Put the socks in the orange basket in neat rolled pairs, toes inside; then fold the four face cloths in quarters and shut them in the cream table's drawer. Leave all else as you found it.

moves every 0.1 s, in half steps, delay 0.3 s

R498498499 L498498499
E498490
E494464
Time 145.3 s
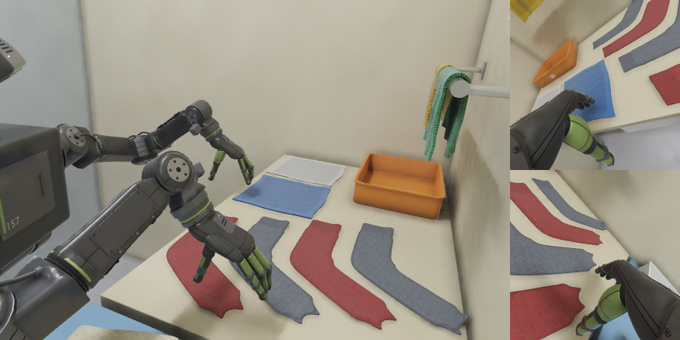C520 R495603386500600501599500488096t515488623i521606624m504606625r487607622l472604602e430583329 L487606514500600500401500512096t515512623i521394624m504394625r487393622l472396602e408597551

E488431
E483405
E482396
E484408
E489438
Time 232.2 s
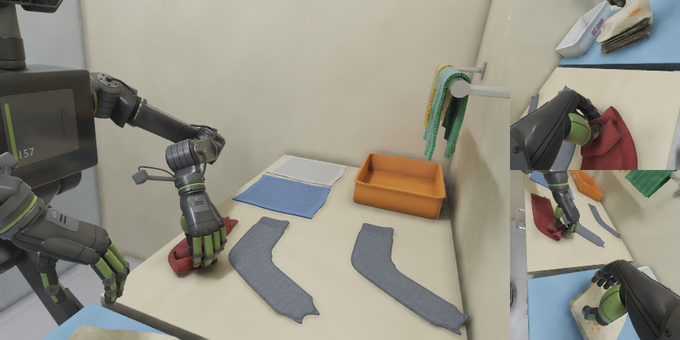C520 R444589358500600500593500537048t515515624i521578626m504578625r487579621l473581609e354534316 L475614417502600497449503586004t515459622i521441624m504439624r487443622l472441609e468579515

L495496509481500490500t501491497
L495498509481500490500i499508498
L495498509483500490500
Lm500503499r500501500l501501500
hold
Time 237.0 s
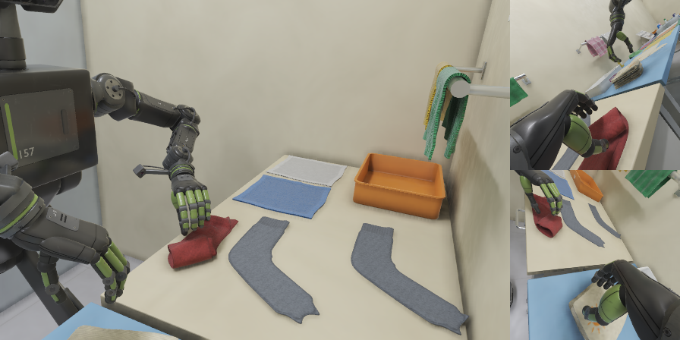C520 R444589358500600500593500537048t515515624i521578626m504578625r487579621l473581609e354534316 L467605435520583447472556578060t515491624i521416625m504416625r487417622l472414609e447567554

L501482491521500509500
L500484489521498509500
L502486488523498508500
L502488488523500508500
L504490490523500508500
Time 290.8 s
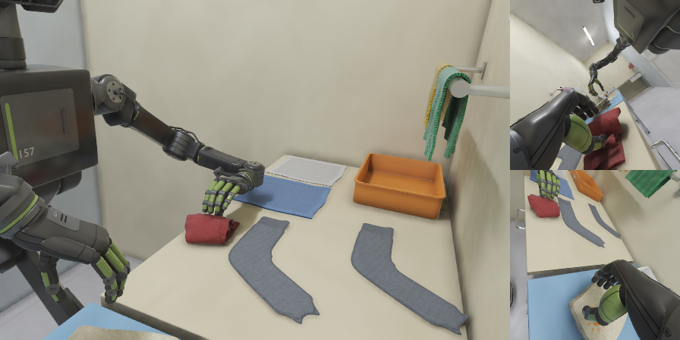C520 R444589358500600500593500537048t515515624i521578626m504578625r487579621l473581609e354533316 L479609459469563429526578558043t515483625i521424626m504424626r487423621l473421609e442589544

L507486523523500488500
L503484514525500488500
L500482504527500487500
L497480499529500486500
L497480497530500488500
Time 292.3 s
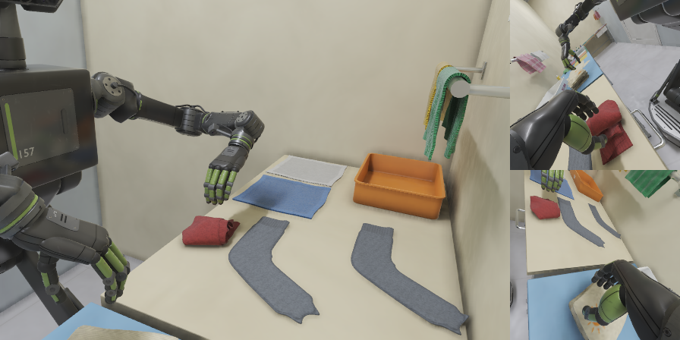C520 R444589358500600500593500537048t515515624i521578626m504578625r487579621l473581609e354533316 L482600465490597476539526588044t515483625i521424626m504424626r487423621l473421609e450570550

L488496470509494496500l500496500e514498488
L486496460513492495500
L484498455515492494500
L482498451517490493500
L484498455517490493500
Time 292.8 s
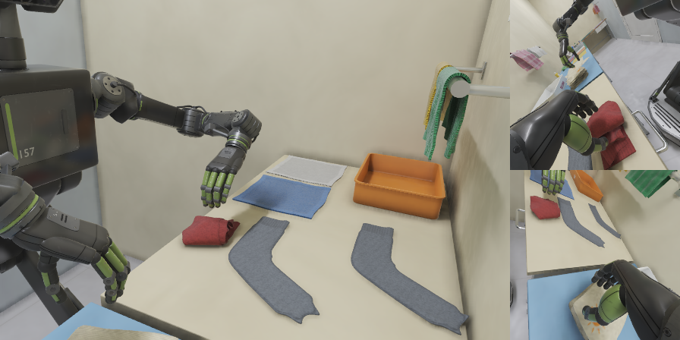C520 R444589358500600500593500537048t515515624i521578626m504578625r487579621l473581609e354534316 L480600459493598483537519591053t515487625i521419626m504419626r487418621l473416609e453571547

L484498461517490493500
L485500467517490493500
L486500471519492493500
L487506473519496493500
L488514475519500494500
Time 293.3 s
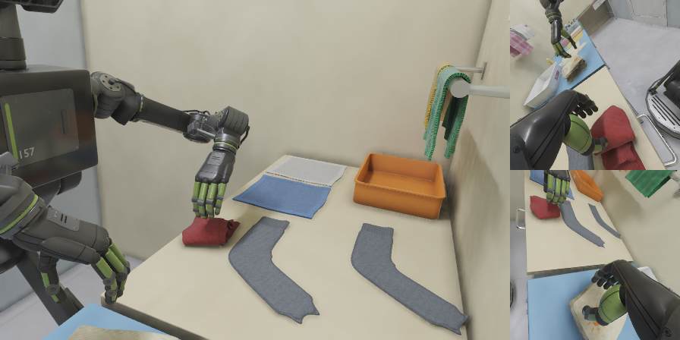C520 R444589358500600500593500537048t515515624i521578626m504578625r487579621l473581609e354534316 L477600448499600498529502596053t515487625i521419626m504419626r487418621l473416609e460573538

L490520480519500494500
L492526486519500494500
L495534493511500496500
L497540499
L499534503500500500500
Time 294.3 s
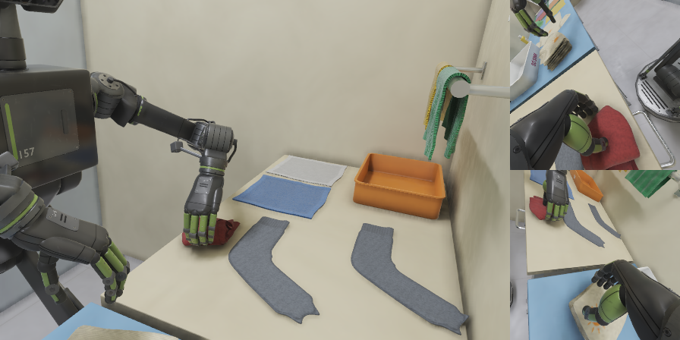C520 R444589358500600500593500537048t515515624i521578626m504578625r487579621l473581609e354534316 L474612443505598519527481594053t515488625i521419626m504419626r487418621l473416609e465577526

L499504503
L499510503
L499514503
L500512500
hold
Lt501500500
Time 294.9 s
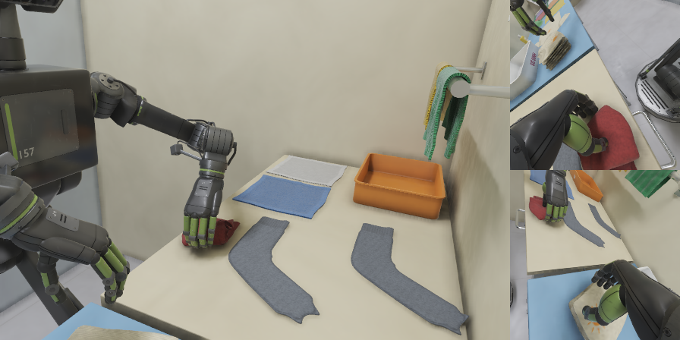C520 R444589358500600500593500537048t515515624i521578626m504578625r487579621l473581609e354534316 L474614443505598519527481594054t514488624i521419626m504419626r487418621l473416609e464578527

L499502503
hold
Lt502499500
Lt502498500
hold
hold
hold
Lt501498500
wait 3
Lt502498500
hold
L498500505496500501500t500494500i500505500m500505500r500505500l500506500
L500498511492500501500
L502496514488500503500i500505500m500505500r500505500l500505500
L501496513489500504500t501496500i500506500m500505500r500505500l500505500
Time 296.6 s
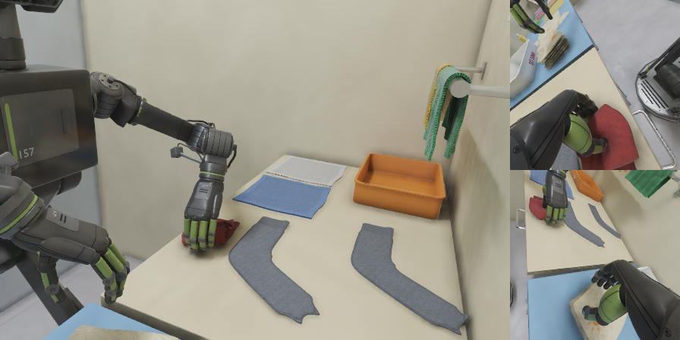C520 R444589358500600500593500537048t515515624i521578626m504578625r487579621l473581609e354534316 L474615442506598519527480594054t515488624i521419626m504419626r487418621l473416609e464578526

L502498510489500504500t501496501i500506500m500505500r500505500l500506500
L502498510488500503500t501496501i500506500m500506500r500505500l500505500
L503498512488500503500t501496500i500507500m500506500r500504500l500505500
L500498511487500505500t501494500i500507500m500506500r500504500l500505500
L500500511485500506500t500494500i500507500m500506500r500504500l500505500
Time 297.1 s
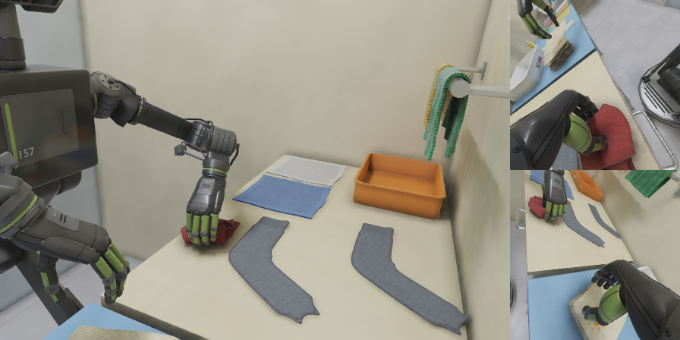C520 R444589358500600500593500537048t515515624i521578626m504578625r487579621l473581609e354534316 L475614444503599511527489596040t514482624i521428626m504427626r487427621l472426609e462578531

L501500513483500505500i500507500m500506500r500504500l500505500
L501500513483500505500t501494500i500507500m500506500r500504500l500505500
L500500511481500506500t501494499i500508499m500506499r500504500l500505500
L502500510483500505500t501494499i500508499m500506499r500504500l500505500
L501502508487500505500t501494500i500507500m500506500r500504500l500505500
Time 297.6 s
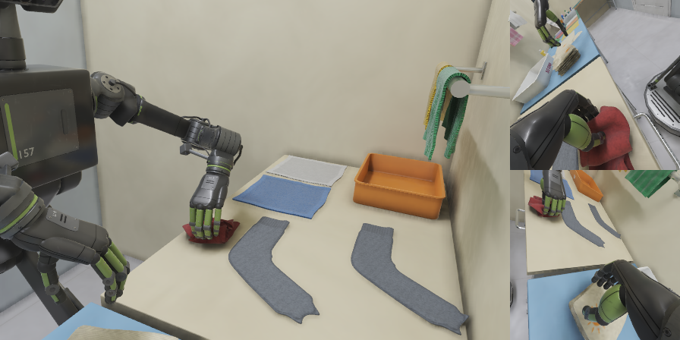C520 R444589358500600500593500537048t515515624i521578626m504578625r487579621l473581609e354534316 L475613446500600499527501596023t514475625i521438626m504437626r487433621l472434609e458577538

L500502506491500504500i500507499m500505500r500504500l500505500
Lt501494500i500508498m500506500r500504500l500505500
Lm500507499r500505500l501505500
Lt501497499i500503499m500507499r500505500l501505500
Lt501493499i499504499m500503499r500509500l500506500
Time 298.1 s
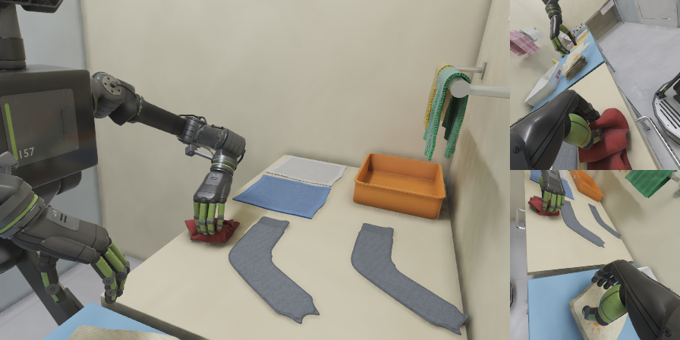C520 R444589358500600500593500537048t515515624i521578626m504578625r487579621l473581609e354534316 L476613448496599485527515595009t514470625i521447626m504445626r487440621l472443609e453577543

Lt501487497i499507498m501504498r500509500
Lt502482495i499510496m501505497
Lt502480494i499512495m501506496
L498502501496500501500m500506497
L497496503493502503500t502479494m500506497
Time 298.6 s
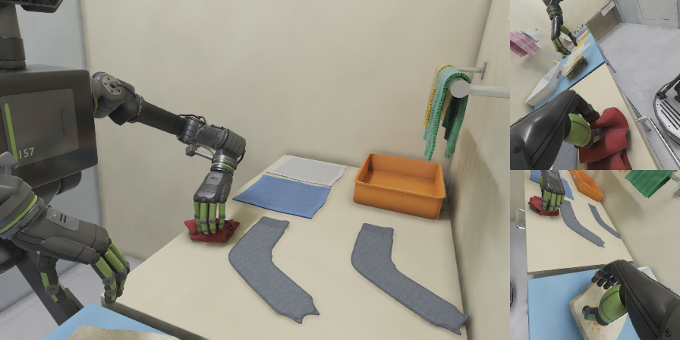C520 R444589358500600500593500537048t515515624i521578626m504578625r487579621l473581609e354534316 L476613448496599485527515595006t514470625i521449626m504448627r487450622l472451609e453577543

L499490509487504505500
L501482513481504506500
L502478516477504507500
L503476518475504508500
L506476521475506508500e484494519
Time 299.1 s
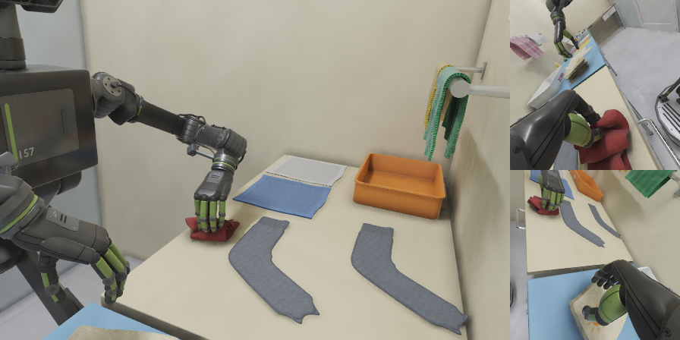C520 R444589358500600500593500537048t515515624i521578626m504578625r487579621l473581609e354534316 L476611449494598479528522593005t514470625i522451625m504449626r487451622l472451609e451577545

L509476522475506508500
L510478524475506508500
L508480525476506510500
L507484523480504508500
L507488517485502506500
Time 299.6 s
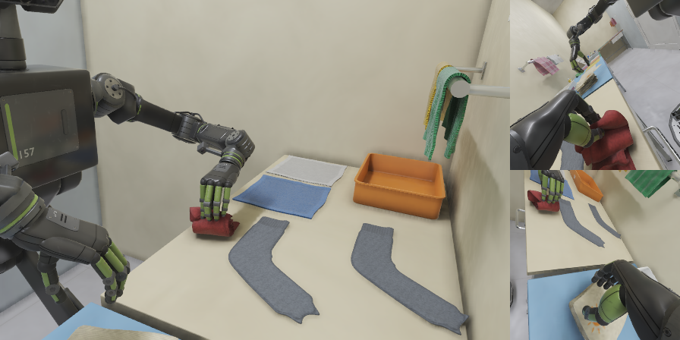C520 R444589358500600500593500537048t515515624i521578626m504578625r487579621l473581609e354534316 L477605453486590458530544585005t514470625i522451625m504449626r487451622l472451609e447576550

L504492511491502504500
hold
hold
hold
hold
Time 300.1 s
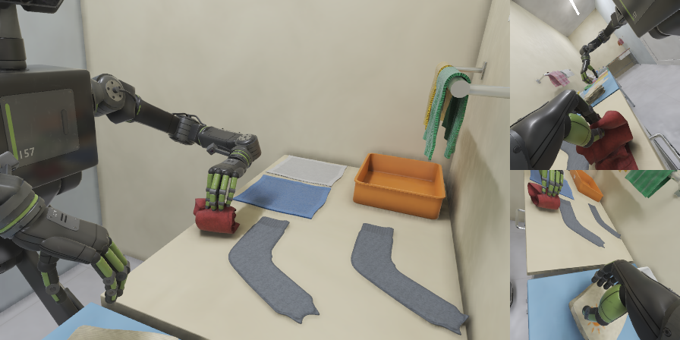C520 R444589358500600500593500537048t515515624i521578626m504578625r487579621l473581609e354534316 L479602457480582446529558576005t514470625i522451625m504449626r487452622l472451609e445578550

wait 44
L500496506497502499500
L503496512494502502500
L506496521491504504500
L511496528487504505500
L513496533483506507500
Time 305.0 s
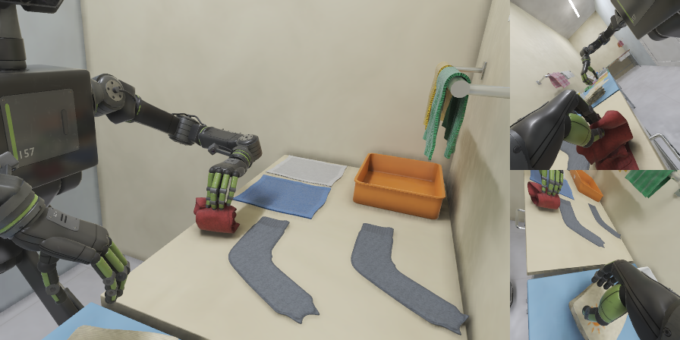C520 R444589358500600500593500537048t515515624i521578626m504578625r487579621l473581609e354534316 L480601458479581445529559575005t514470625i522451625m504449626r487452622l472451609e445578550

L513498533483506507500
L514500535485504506500
L514504535487502505500
L513510533489502504500
L513514532491502504500e502504495
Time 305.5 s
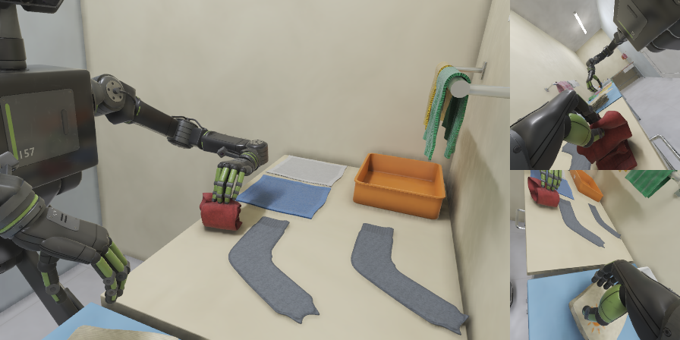C520 R444589358500600500593500537048t515515624i521578626m504578625r487579621l473581609e354534316 L483601466473572437529569566005t514470625i522451625m504449626r487452622l472451609e444580550

L511518528493500503500
L510520526493500503500
L508524520493500503500
L507524517494500502500
L504520511
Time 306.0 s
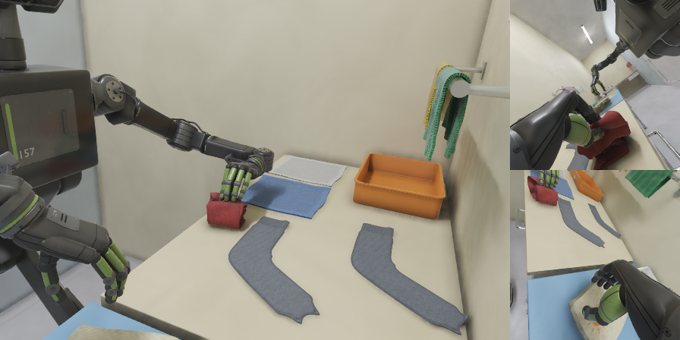C520 R444589358500600500593500537048t515515624i521578626m504578625r487579621l473581609e354534316 L487605475469564430526577559005t514470625i522451625m504449626r487452622l472451609e444583548

L500514506
L498506501500500500500
hold
L498498501
hold
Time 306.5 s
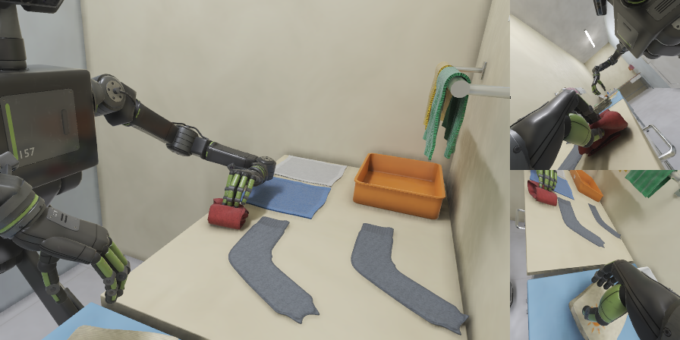C520 R444589358500600500593500537048t515515624i521578626m504578625r487579621l473581609e354534316 L488610477468562428525579556005t514470625i522451625m504449626r487452622l472451609e444586545

hold
hold
hold
hold
hold
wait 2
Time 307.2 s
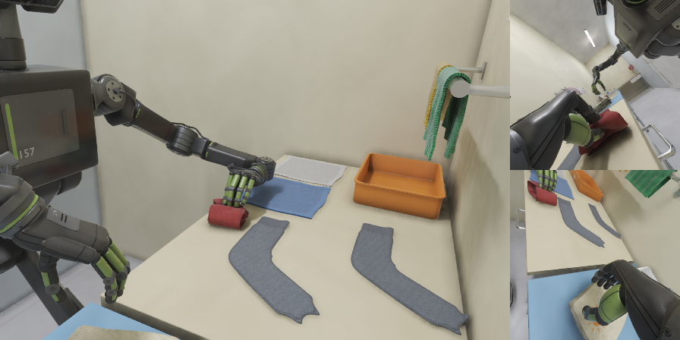C520 R444589358500600500593500537048t515515624i521578626m504578625r487579621l473581609e354534316 L488610477468562428525579556005t514470625i522451625m504449626r487452622l472451609e444586545

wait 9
L501502502502500499500
L501504504
L500506504504500499500
L500508506506500498500
L500508506506500498500
L500506504
L499504503502500499500
hold
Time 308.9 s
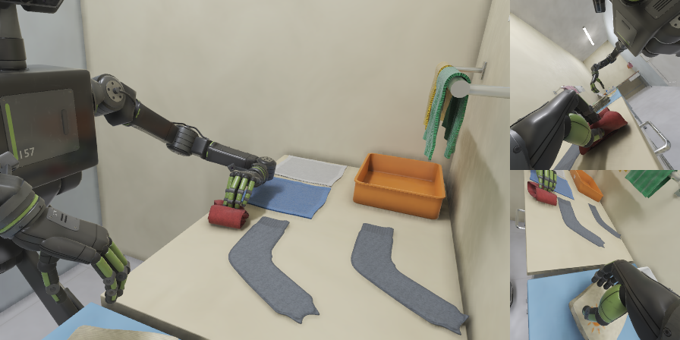C520 R444589358500600500593500537048t515515624i521578626m504578625r487579621l473581609e354534316 L489612479469565430526576559005t514470625i522451625m504449626r487452622l472451609e444585545

hold
L500498500
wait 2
L497496497t502483495i499504498m500502498r500497500l499496501
L495490493t501494497i499491501m500492499r500492500l499490501
L495488493t501504499i500482501m500484500r500482500l500480500
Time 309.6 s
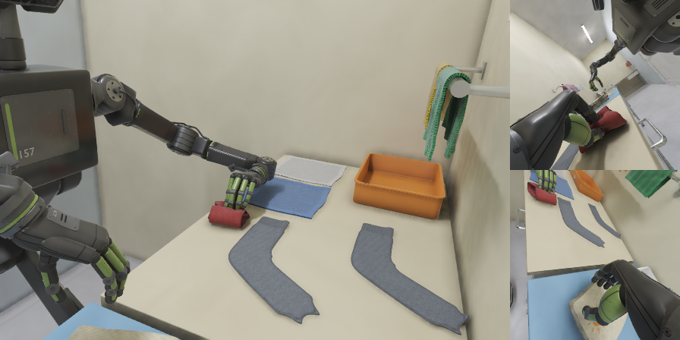C520 R444589358500600500593500537048t515515624i521578626m504578625r487579621l473581609e354534316 L489613479469566431526575560005t514470625i522451625m504449626r487452622l472451609e445585545

L496490495t501506500i499481501m500484500r500486500
L497492497t501508500i499482498r501491499l501491499
L497492497t500504500i500493499m500496500r501494499l501495499
L496492495t500501500i500499499r500496500
L496492495m500501500
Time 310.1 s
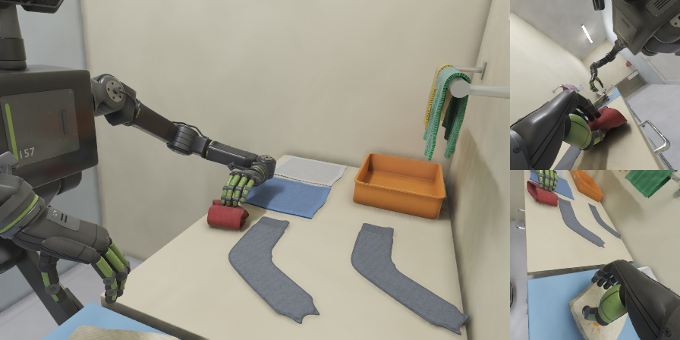C520 R444589358500600500593500537048t515515624i521578626m504578625r487579621l473581609e354534316 L488611478469566431526575560026t515474625i521434626m504432626r487435622l472432610e444585546

L497494497
L497494499i500501500
hold
hold
L502496510505500496500
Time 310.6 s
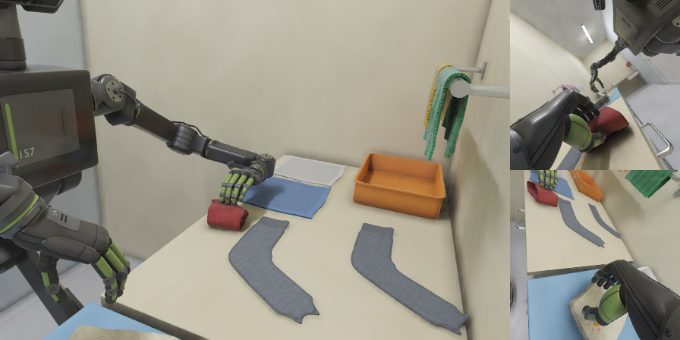C520 R444589358500600500593500537048t515515624i521578626m504578625r487579621l473581609e354534316 L488610477469566431526576560030t515476625i521430625m504431625r487431622l472428609e444585546

L506492521512500493500
L510486524520500490500
L508482520528500489500
L503480514531500485500e504452526
L498476505533500485500
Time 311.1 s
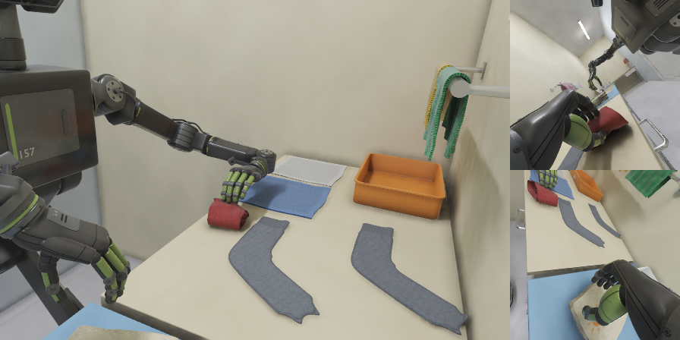C520 R445589358500600500593500537048t515515624i521578626m504578625r487579621l473581609e354534316 L490608480472572437530569566030t515476625i521431625m504431625r487431622l472428609e445581548

L497474499533500485500
L497472497533500485500
L496470495533498485500
L496468495533498485500
L497478497522500491500
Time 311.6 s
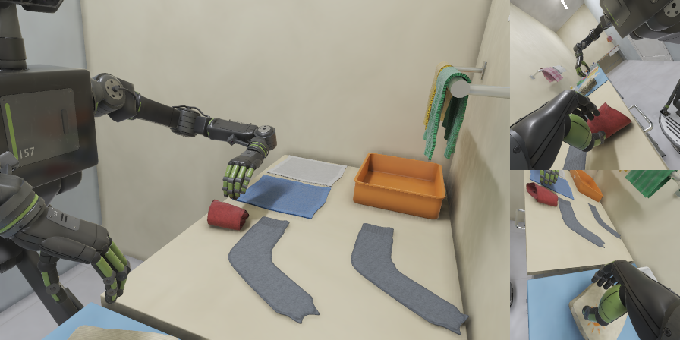C520 R444589358500600500593500537048t515515624i521578626m504578625r487579621l473581609e354534316 L491603483483591462537542583030t515476625i521431625m504431625r487431622l472428609e446570554

L497490499
hold
hold
hold
hold
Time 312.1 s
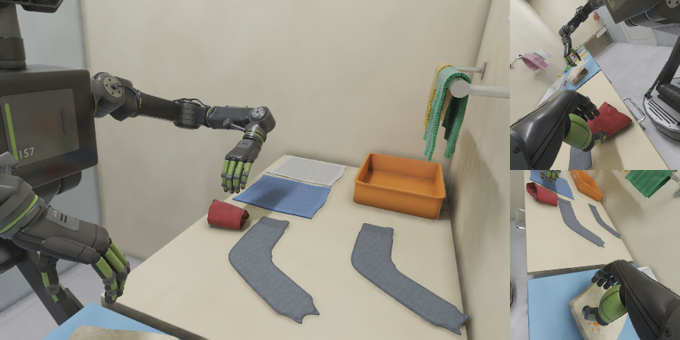C520 R445589358500600500593500537048t515515624i521578626m504578625r487579621l473581609e354534316 L491599483490597477539526588030t515476625i521431625m504431625r487431622l472428609e447566554

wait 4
L498496501t500511500i500488500m500488500r500488500l500490500
L497494499501500497500t500523500i500476500m500482500r500478500l500481500
L497492497503500497500t500531500i500472501m500473501r501477501l499475496
L499490496506500498500i500482500m500476499r501482499l501483495
L500490494507500497500t500511498i500490498m500485499r500487499l500490495
L499488492509500496500r500491499
